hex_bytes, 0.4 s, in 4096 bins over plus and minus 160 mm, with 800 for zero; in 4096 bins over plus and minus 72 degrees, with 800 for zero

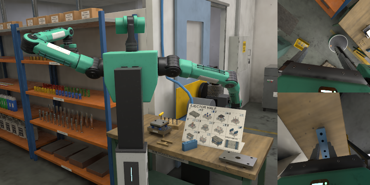R 739 711 1792, -1 100 1, 71 0 70, 28. L -523 130 1786, 0 100 0, 100 0 -10, 110. Base. Camera 773, -1 22 98, 100 4 0

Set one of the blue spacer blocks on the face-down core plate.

7DE806703800800800FFF8088147FB800800800000800800800
